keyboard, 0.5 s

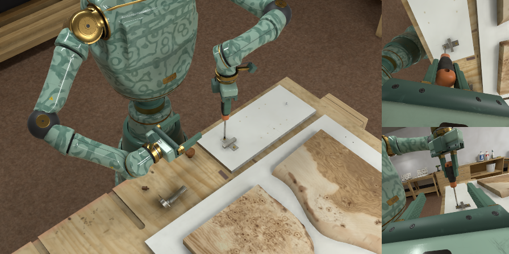R -30 1212 1112, 76 -10 64, 65 -1 -76, 96. L 94 1196 1186, 1 100 -1, 16 -1 -99, 32. Base. Camera 2274, -1 74 68, 100 1 0

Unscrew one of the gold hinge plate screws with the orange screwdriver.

L> f1 w1 q54 x10
